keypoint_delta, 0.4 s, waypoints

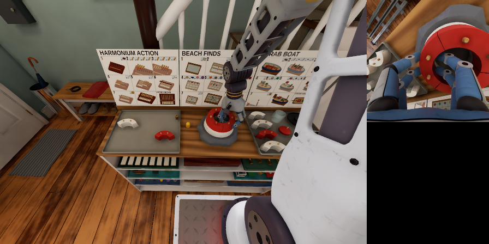R 231 457 395, 17 98 -12, -81 21 55, 26, tips 18 -20 145, 18 22 146, -18 24 146, -18 -19 146. Base. Camera 552, 0 76 66, 100 0 0

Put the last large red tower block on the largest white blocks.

R500500500512498492489503508t500492500i500507500m500507500r500490500 B500500500
